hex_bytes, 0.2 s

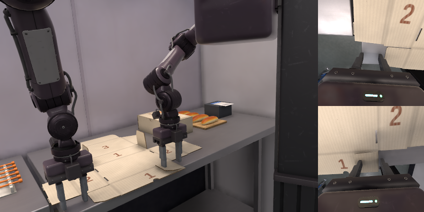R 18 345 759, -2 100 -1, 81 2 59, 54. L -247 350 565, 0 100 0, 81 0 58, 44. Base. Camera 367, -1 20 98, 100 7 0

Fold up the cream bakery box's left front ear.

8008008008008008007F180388282D800800800995800800800
